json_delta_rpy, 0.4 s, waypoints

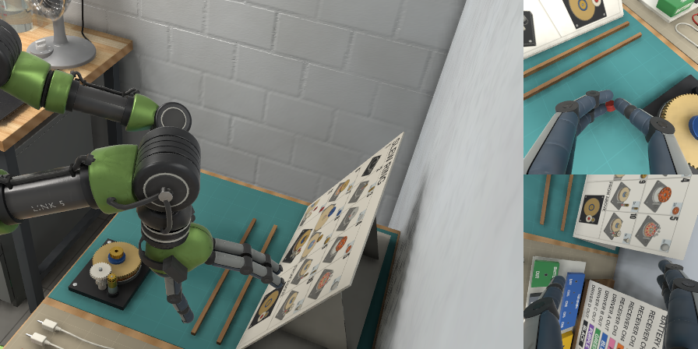R 639 -48 227, 59 19 -78, 75 23 62, 126, tips 0 -75 146, 12 74 147, -12 74 147. L 480 191 39, 52 -40 -76, -68 -73 -9, 4, tips 0 13 145, 12 -5 145, -12 -12 147. Camera 736 -551 854, -11 77 -62, 97 23 11

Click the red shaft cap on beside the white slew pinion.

{"right": {"position": {"x": 0.3, "y": -0.2, "z": -0.2}, "index": {"index_x": 0.0, "index_y": -0.1, "index_z": 0.0}, "middle": {"middle_x": 0.0, "middle_y": -0.1, "middle_z": 0.0}}, "left": {"position": {"x": -2.0, "y": 3.2, "z": -6.2}, "rotation": {"roll": -15.1, "pitch": -12.3, "yaw": 9.9}, "grip": 0.00, "thumb": {"thumb_x": 0.0, "thumb_y": -2.6, "thumb_z": -1.1}, "index": {"index_x": 0.0, "index_y": -0.6, "index_z": -0.3}, "middle": {"middle_x": 0.0, "middle_y": 4.8, "middle_z": -1.5}}}
